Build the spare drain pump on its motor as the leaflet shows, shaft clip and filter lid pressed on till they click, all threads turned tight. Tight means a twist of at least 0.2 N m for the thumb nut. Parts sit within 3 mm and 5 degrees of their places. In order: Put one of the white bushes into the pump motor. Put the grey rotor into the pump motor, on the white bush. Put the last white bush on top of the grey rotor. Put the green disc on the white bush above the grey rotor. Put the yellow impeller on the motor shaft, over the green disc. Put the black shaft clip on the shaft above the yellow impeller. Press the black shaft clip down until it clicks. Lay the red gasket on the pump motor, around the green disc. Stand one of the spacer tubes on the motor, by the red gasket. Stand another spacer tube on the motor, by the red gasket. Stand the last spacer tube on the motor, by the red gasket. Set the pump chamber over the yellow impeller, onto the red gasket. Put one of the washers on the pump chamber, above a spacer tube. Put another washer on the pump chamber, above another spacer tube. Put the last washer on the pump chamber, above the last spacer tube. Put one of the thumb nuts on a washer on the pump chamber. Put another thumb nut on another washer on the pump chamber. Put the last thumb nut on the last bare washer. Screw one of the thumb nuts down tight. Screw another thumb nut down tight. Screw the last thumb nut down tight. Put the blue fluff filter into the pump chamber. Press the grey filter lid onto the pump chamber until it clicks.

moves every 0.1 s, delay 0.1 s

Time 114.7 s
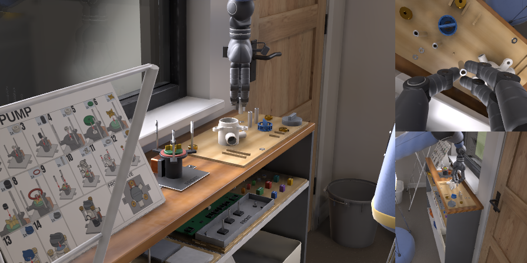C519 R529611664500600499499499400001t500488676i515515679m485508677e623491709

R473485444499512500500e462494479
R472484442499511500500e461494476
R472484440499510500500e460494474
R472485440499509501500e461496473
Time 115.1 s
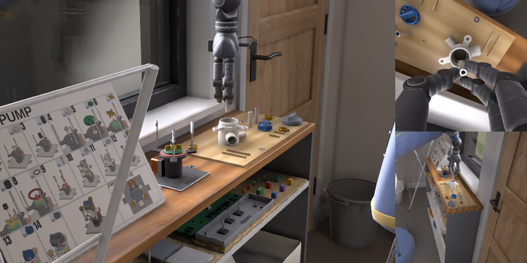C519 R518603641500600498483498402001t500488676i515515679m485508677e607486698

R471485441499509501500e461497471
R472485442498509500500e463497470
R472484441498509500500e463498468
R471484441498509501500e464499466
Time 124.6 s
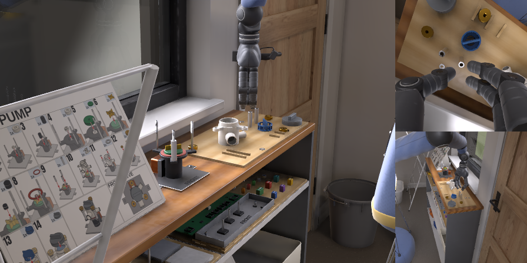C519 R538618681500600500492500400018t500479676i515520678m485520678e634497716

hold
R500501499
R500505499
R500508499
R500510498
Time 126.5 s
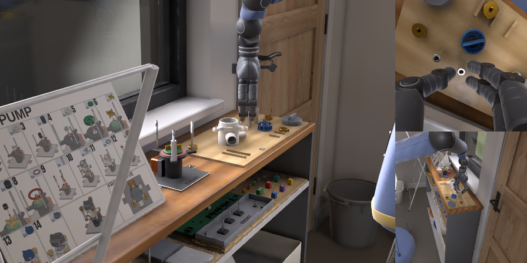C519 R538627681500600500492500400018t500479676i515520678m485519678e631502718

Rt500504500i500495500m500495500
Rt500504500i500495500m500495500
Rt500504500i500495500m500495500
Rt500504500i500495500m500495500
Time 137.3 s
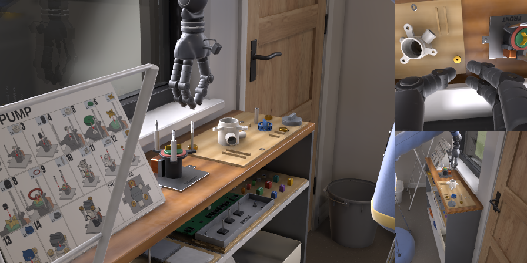C519 R499602628500600497435498424018t500480676i515519678m485520678e589487686

R537511549501507499500e541509534
R537511549501507500500e542511532
R537511549501506500500e542511529
R537511549501506499500e542512527
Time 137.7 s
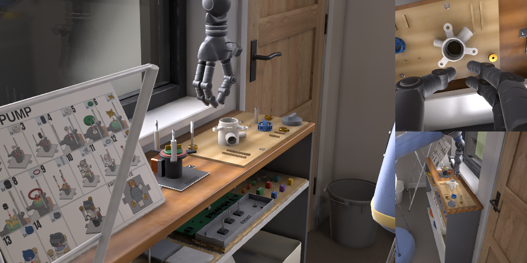C519 R515608650500600498428498431018t500480676i515519678m485520678e607491701

R537510549501506499500e543513525
R536511548501506499500e543513523
R536511548501506500500e544514521
R534510545502506500500e541514518
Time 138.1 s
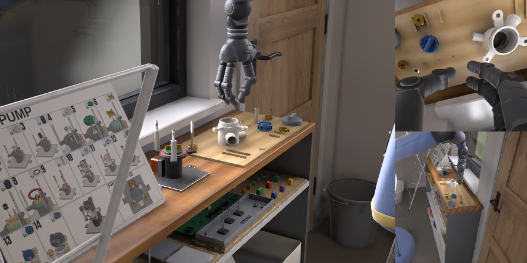C519 R530613672500600498422499437018t500480676i515519678m485520678e626496713

R530508539502505500500e535513515
R522506528501504499500e525510510
R514503518501503499500
R507501508
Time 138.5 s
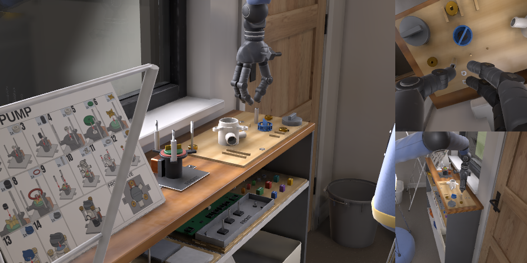C519 R543618689499600499418499443018t500480676i515519678m485520678e642500719

hold
hold
hold
hold
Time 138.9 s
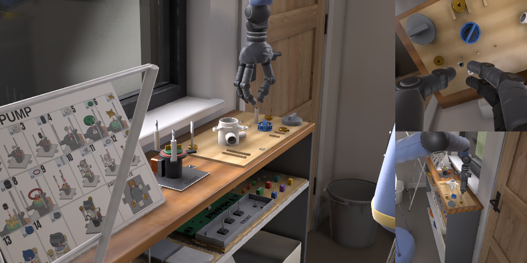C519 R544618692500600500417500444018t500480676i515519678m485520678e644501720

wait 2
R500497498
hold
R501498499
hold
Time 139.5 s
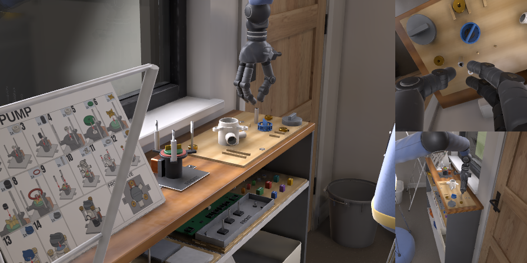C519 R544618692500600500417500444018t500480676i515519678m485520678e644501720

hold
R500502498
R500506499
R500508499
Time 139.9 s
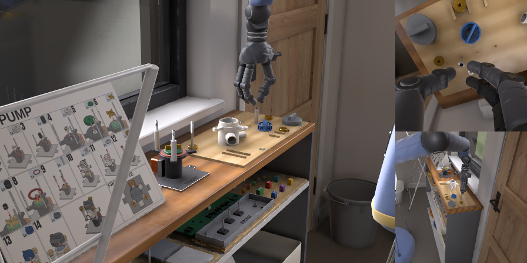C519 R544619692500600500417500444018t500480676i515519678m485520678e644501720

R500509499
R501511498
R501513498
R500510499
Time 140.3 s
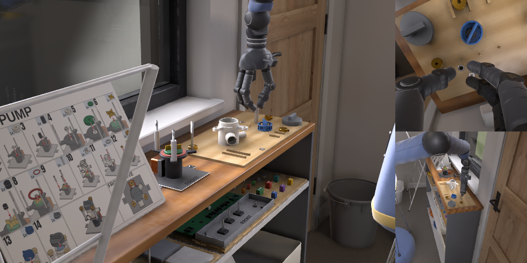C519 R544624692500600500417500444018t500480676i515519678m485520678e643504721

R500507499
R500504499e499502501
R501502498
hold
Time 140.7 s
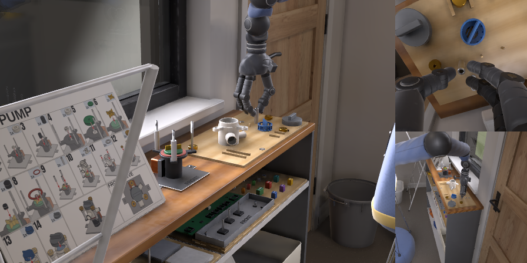C519 R544627692500600500417500444018t500480676i515519678m485520678e642506722

hold
R500499499
hold
Rt500503500i500496500m500497500
Rt500504500i500495500m500496500
Ri500495500m500496500
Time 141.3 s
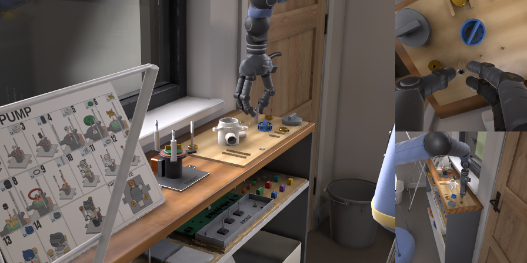C519 R544628692500600500417500444016t500480676i515519678m485519678e642506722

Rt500504501i500495500m500496501
Rt500504501i500495500m500496501
Rt500501500i500499500m500495500
Rt500499499m500494499
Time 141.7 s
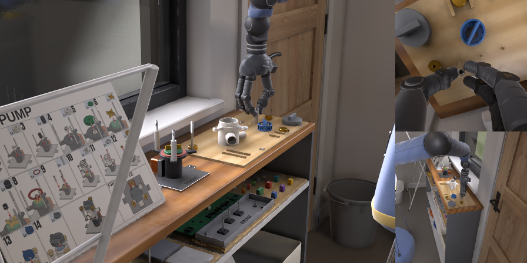C519 R544627692500600500417500444007t500484677i515514679m485515679e642506722

Rm500494499
Rt500505499i500496499m500498499
Rt500507498i500495498m500499499
R500498499
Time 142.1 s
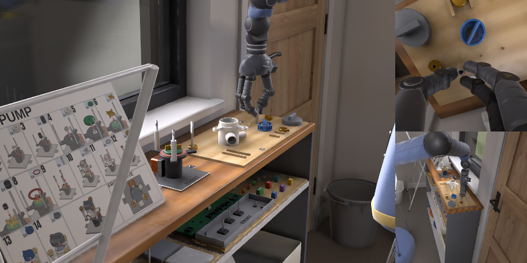C519 R544628692500600500417500444005t500484676i515514679m485508678e642506722

R500497499t500504499i500495498
R500495499
R500493499
R500491498
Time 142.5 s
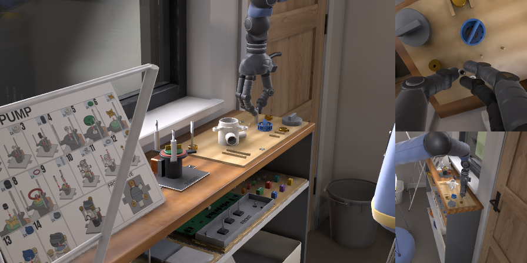C519 R544627692500600500417500444002t500486676i515514679m485508677e642505722

R500489498
R501488498
R501489499
R500491499
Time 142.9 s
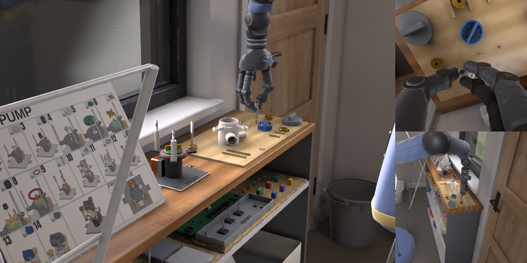C519 R544623692500600500417500444002t500486677i515514679m485508677e643504721

R500494499
hold
hold
hold
R496496490
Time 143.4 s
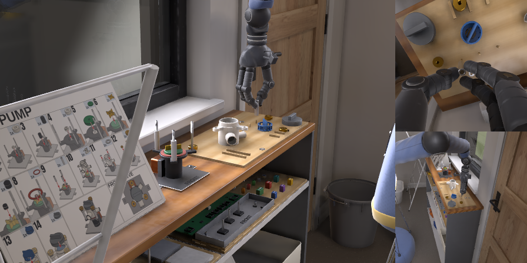C519 R544621692500600500417500444002t500486677i515514679m485508677e644503721

R491492480e488494495
R484487467e479490492
R479484456500501500500e472488489
R475482448499501500500e466487485
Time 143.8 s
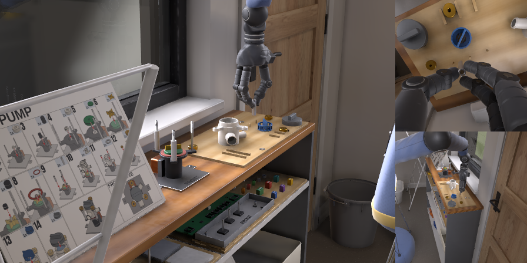C519 R541618684500600500417500444002t500486677i515514679m485508677e638500718

R473481445e464487483
R473480443499500501500e463487481
R473480443e462487479
R473480443499501501500e462488477
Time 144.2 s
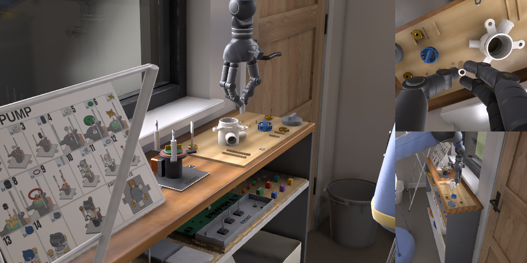C519 R530611662500600500416499445002t500486677i515514679m485508677e622493710

R472479442e462489475
R472480443e462490473
R472480443499500500500e463490472
R472480443498501500500e464491470
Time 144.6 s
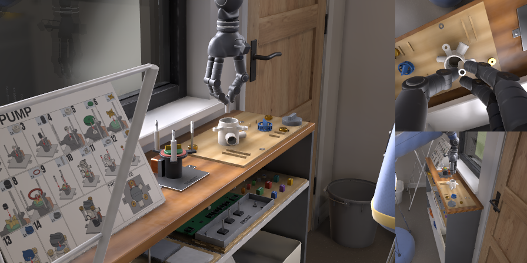C519 R518602637499600499416499446002t500486677i515514679m485508677e605486697

R474480444e466492469
R475480446e467492469
R475482448499500501500e469493469
R479486457499501501500
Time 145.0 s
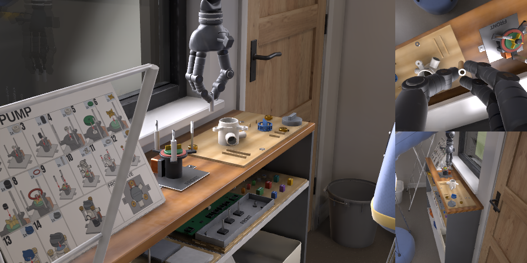C519 R507594613499600498415498447002t500486677i515514679m485508677e590481682

R484490465
R486494471
R487498472499500501500
R490505478e486505489
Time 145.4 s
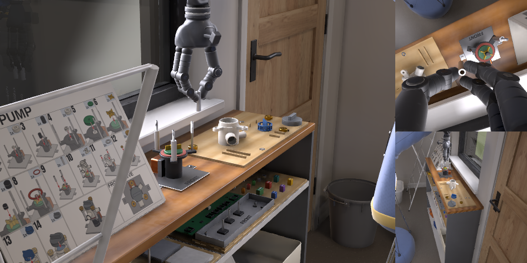C519 R499590597499600497415498448002t500486677i515514679m485508677e580480671

R495510486
R498507493
hold
hold
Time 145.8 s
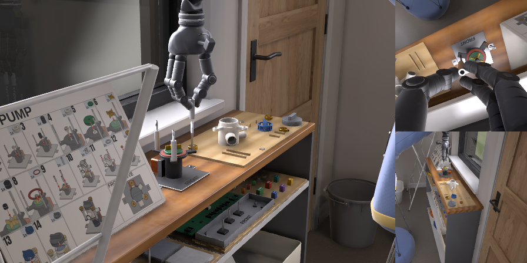C519 R496593591499600497415497448002t500486677i515514679m485508677e575481667

hold
hold
R500499498
R500501498
R500502498
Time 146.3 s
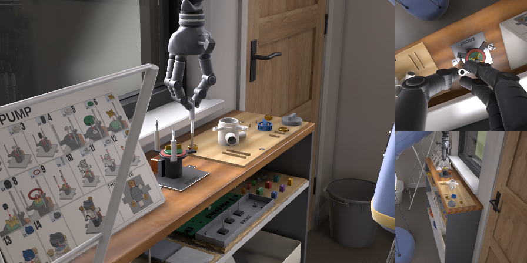C519 R496593591498600496415497448002t500486677i515514679m485508677e575482667

R501504498
R501506498
R501509498t500503499i500493498
R500512499
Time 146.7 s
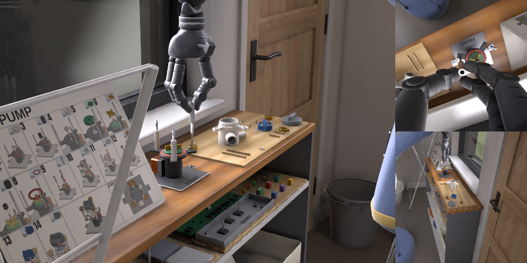C519 R496595591498600496415497448002t500486677i515514679m485508677e574483668

R500517499
R500521499e493513504
R501523498e492513503
R501522498e492514504
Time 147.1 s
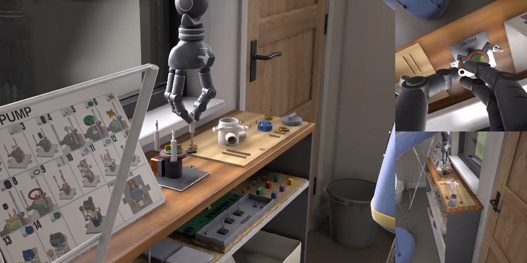C519 R496602591498600496415497448002t500486677i515513679m485508677e572487669

R500518498e494512504
R500513499
R501508499
R501505499
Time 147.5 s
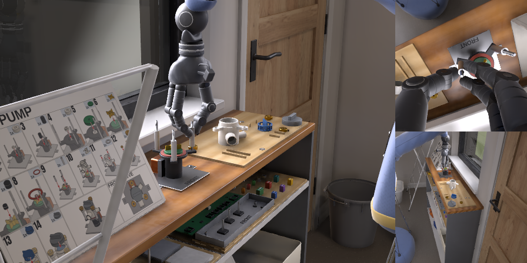C519 R496611591498600496415497448002t500486677i515513679m485508677e569491669

hold
hold
hold
Rt500502500i500497499
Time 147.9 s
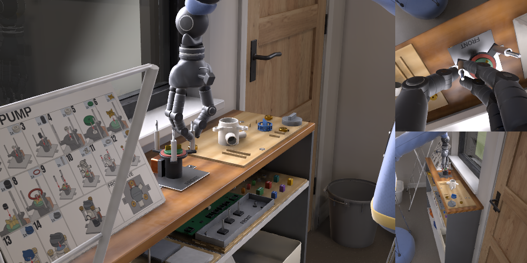C519 R496612591498600496415497448002t500486677i515513679m485508677e569492670

Rt500500501i500499500
Rt500499500i500502500m500502500
Rt500497499i500503500m500503500
Rt500496499i500504499m500505500
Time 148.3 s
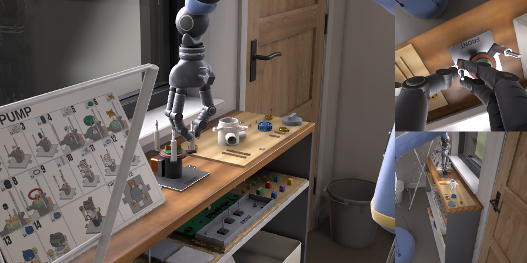C519 R496612591498600496415497448005t500484678i515515679m485509677e569492670

Rt500495499i500504499m500507500
Rt500498500m500506501
Ri500501500
R500498498m500503501
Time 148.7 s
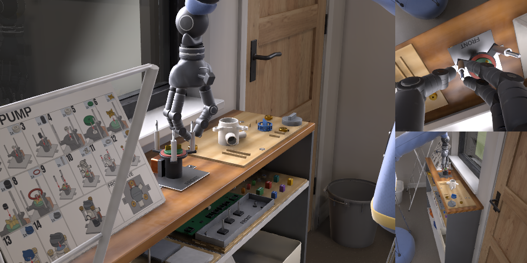C519 R496612591498600496415497448015t500480677i515519678m485516677e569492670

R500495498i500499500
R500490499
R501487499
R501482499
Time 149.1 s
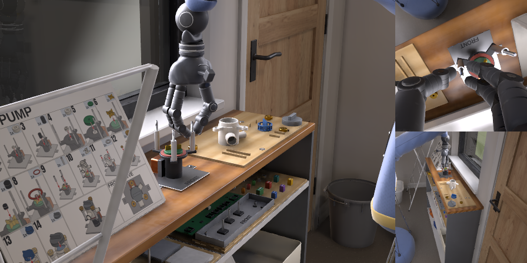C519 R496609591498600496415497448015t500481677i515518678m485518678e569491670

R500476498
R499476498e507486496
R500480498
R500487498
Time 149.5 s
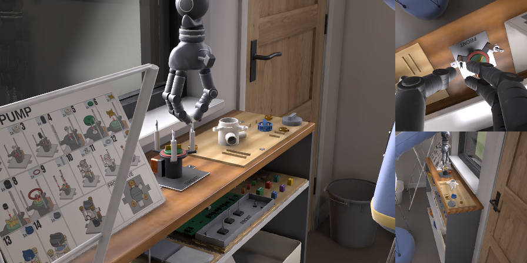C519 R496601591498600496415496448015t500481677i515518678m485518678e572486669

hold
R500498499
hold
hold
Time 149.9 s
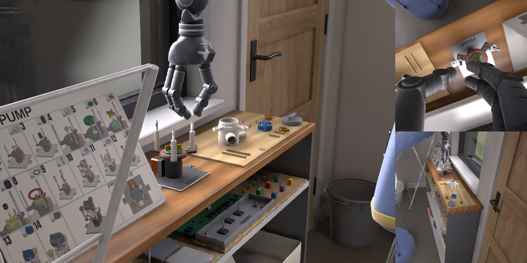C519 R496598591498600496415497448015t500481677i515518678m485518678e573485668

R503494503t500492500i500508500m500508500
R506491509t500483500i500516500m500517500
R512495520501504500500t500478500i500522500m500522500
R517503531501509499500e518504523
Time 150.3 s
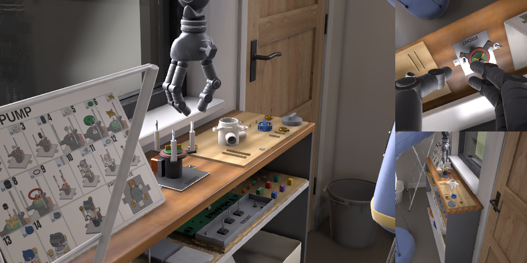C519 R498596594498600497415497448037t500469677i515528678m485529678e575484670

R521510540501515499500e522509531
R523515545501520499500e525514536
R525517546501520499500e526516536
R525518548501519499500e529516536
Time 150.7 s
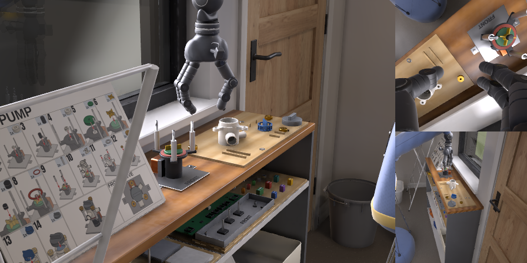C519 R507602612498600498405498470062t500457677i515541678m485541678e585487682

R525517548501517499500e530516534
R525517546501516499500e530516532
R523516542501515499500e528515528
R520513536501513499500e524513522
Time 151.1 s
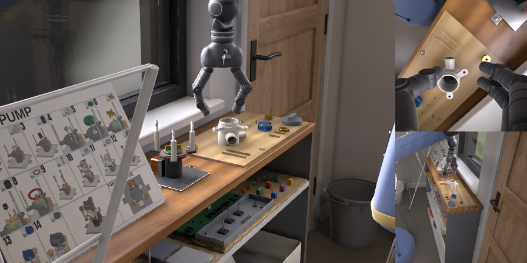C519 R517609633499600499400499495062t500457677i515541678m485541678e598493698

R514509526501510499500e518510515
R509505516502506499500
R505502506
R501499501501501500500
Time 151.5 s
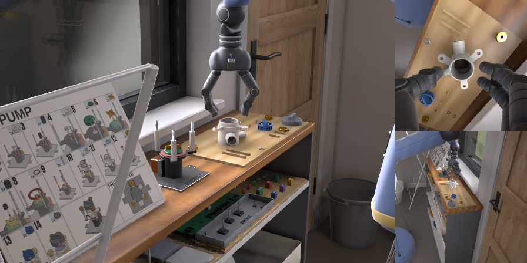C519 R522614644500600500400500508062t500457677i515541678m485541678e606497705

R500499499
hold
hold
hold
R500502499
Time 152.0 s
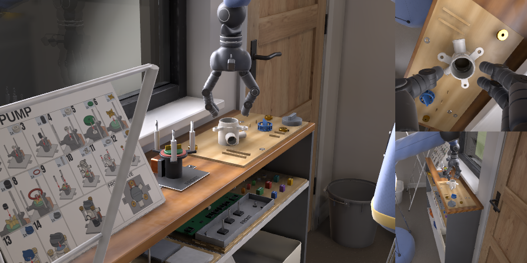C519 R522614644500600500400500509062t500457677i515541678m485541678e606497705

R501505500
R501509500
R500511499
R500510499
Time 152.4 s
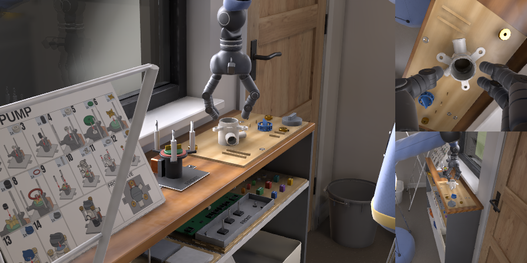C519 R523617645500600500400500508062t500457677i515541678m485541678e606499706

R500508499
R501505499
R501503498
R500501498
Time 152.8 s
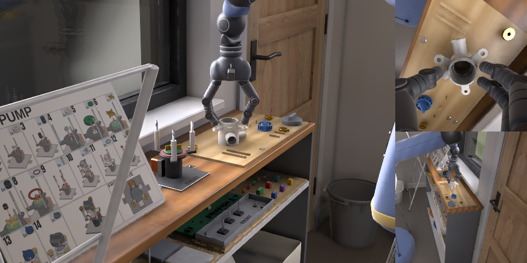C519 R523621645500600500400500508062t500457677i515541678m485541678e605501706

hold
R500499499
hold
Rt500505500i500495500m500496500
Rm500495500
Rt500505500i500494500m500495500
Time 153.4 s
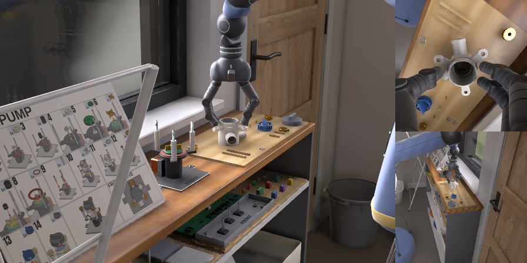C519 R523621645500600500400500508060t500458677i515541678m485541678e604502707

Rt500506500i500494500m500495500
Rt500506500i500494500m500495500
Rt500506500i500494500m500495500
Rt500501500i500498500m500499500
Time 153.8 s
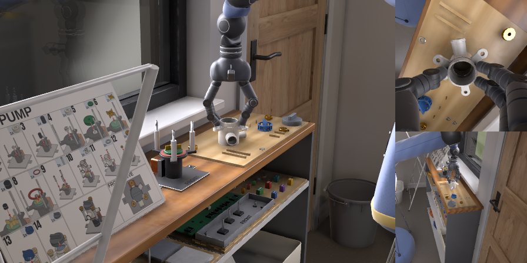C519 R522621645500600500400500508048t500465677i515535679m485535678e604502707

Rt500506498i500494498m500496499
Rt500512496i500490497m500492498
Rt500517495i500487496m500488497
Rt500515496
R500497499t500515496i500487497
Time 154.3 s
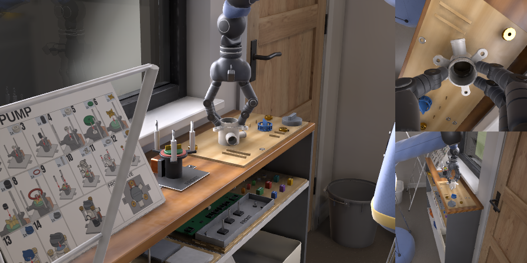C519 R523621645500600500400500508044t500467676i515534678m485533678e604502707

R500495499
R500493498
R500491498
R500489498e503494499
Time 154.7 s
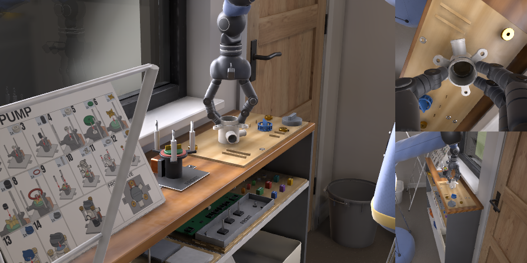C519 R522619645500600500400500508044t500467676i515533678m485533678e605501706

R500488499e503493498
R501489499
R501491499
R500494499
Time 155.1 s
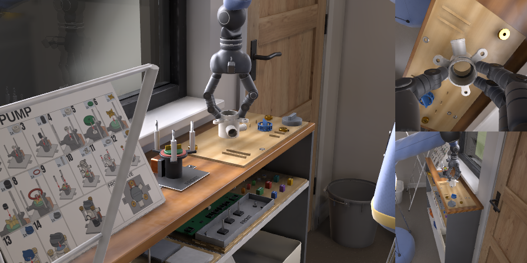C519 R523615645500600500400500508044t500467676i515533678m485533678e606498706

hold
hold
hold
R496494491500497500500
R491489483500494500500
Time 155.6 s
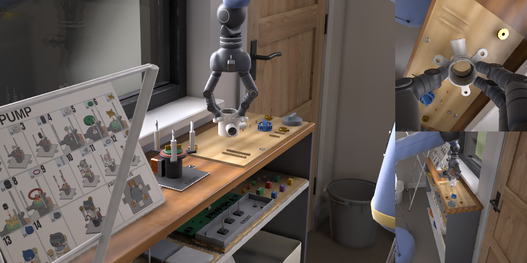C519 R522615645500600500400500508044t500467676i515533678m485533678e606498705

R484482472500489500500e481488482
R479477464500485500500e476483475
R474471458500482500500e472481469
R472469454500481500500e470481465
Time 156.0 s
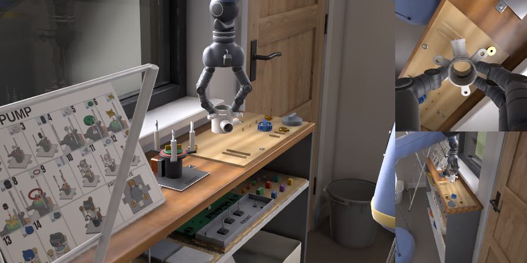C519 R516608634500600500400500493044t500467676i515533678m485533678e599492698

R471469452500480500500e471480463
R472469452500480500500e472481461
R472469452500480500500e474481459
R472470454500480500500e476482458
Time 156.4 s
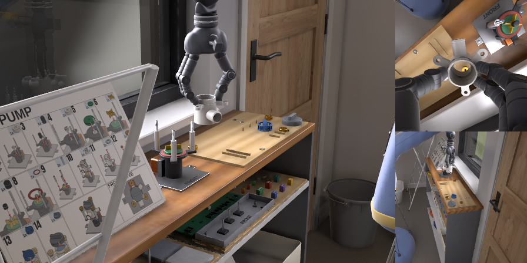C519 R504595614500600500407501464044t500467676i515533678m485533678e586483680

R473472456499477500500e479483460
R476476461499475501500e483485462
R481485467500481501500e485491469
R484494473500489501500e484498476
